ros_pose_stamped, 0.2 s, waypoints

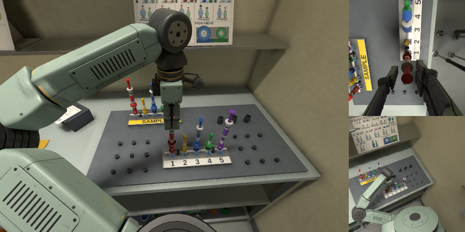R 566 24 222, 0 0 -100, -99 -11 0, 35. Base. Camera 239 3 534, 74 3 -67, 4 -100 0
pose: {position: {x: 0.5663, y: 0.0242, z: 0.2219}, orientation: {x: -0.745, y: 0.668, z: -0.002, w: 0.001}}
gripper: {position: 0.0352}
base: {forward: 0.0000, left: 0.0000, turn_left: 0.000}

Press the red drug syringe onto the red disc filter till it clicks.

pose: {position: {x: 0.5663, y: 0.0241, z: 0.2649}, orientation: {x: -0.745, y: 0.667, z: -0.001, w: 0.001}}
gripper: {position: 0.0702}
base: {forward: -0.0001, left: 0.0000, turn_left: 0.000}
